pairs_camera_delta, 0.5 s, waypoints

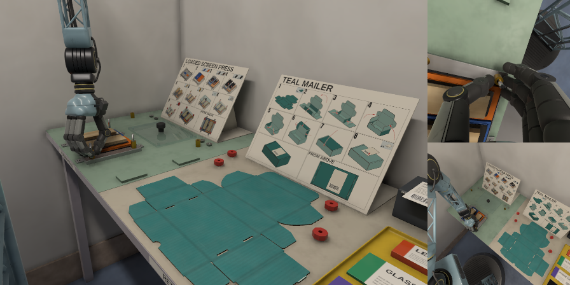R -394 21 1009, 5 99 14, -62 14 -77, 14, tips 0 -20 175, 30 16 177, 0 17 179, -30 15 178. Base. Camera 435, 1 -93 -37

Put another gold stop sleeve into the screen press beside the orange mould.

position x=+0 y=+0 z=+0 rotation rx=+0.1 ry=+0.0 rz=+0.0 grip=+2 thumb thumb_x=+0 thumb_y=-1 thumb_z=+0 index index_x=+0 index_y=+0 index_z=+0 middle middle_x=+0 middle_y=+1 middle_z=+0 ring ring_x=+0 ring_y=+1 ring_z=+0 | base forward=+0 left=+0 turn_left=+0.0
